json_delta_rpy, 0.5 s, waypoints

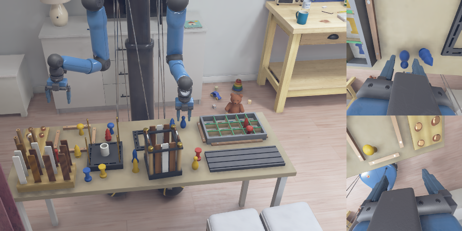R 312 -410 162, 8 -7 -99, 0 -100 7, 94. L 342 253 62, 0 0 -100, 0 -100 0, 48. Base. Camera 1901 137 1226, -81 3 -59, 3 100 1

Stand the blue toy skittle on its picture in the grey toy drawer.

{"right": {"position": {"x": -0.1, "y": -0.2, "z": -0.1}}, "left": {"position": {"x": -1.0, "y": -0.1, "z": -1.7}, "grip": 0.09}, "base": {"forward": -0.1, "left": -0.2, "turn_left": 0.0}}
